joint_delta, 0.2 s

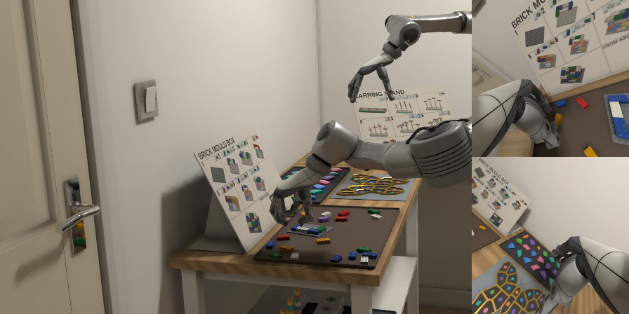R joints 35 103 -27 112 -92 58 -149, 526 -421 297, 0 0 -100, 100 0 0, 104, tips 9 -10 133, 25 112 135, 7 113 135, -11 113 131. L joints 54 49 -67 104 31 -76 84, 702 204 67, 0 -1 -100, -98 -22 1, 10, tips 17 -32 122, 18 -70 124, 7 -47 80, -11 -43 71. Torso joints 722. Camera 469 1637 528, 24 -95 -19, -97 -23 -6

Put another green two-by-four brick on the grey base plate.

L490496517447492461560499t500500500i500500500m500500500r500500500
